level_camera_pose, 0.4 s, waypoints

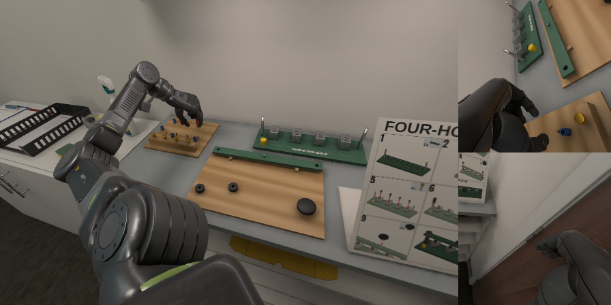R 450 182 -258, 0 100 0, 88 0 47, 96, tips 15 -12 123, 21 106 124, 4 106 125, -13 107 122, -28 104 102. L -160 402 628, 2 97 25, -100 1 7, 16, tips 15 -25 124, 16 -68 125, 6 -44 75, -10 -40 66, -22 -39 60. Base. Head 62 39. Camera 494, -5 66 75, 100 7 0
R613545185500600500588500547096t500500500i500500500m500500500r500500500l500500500 L460601407502597525400501507016t500500500i500500500m500500500r500500500l500500500 B500500500 E500500

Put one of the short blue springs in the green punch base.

L458609407502597526400500508015i500501500r501500500l501500500 E499500
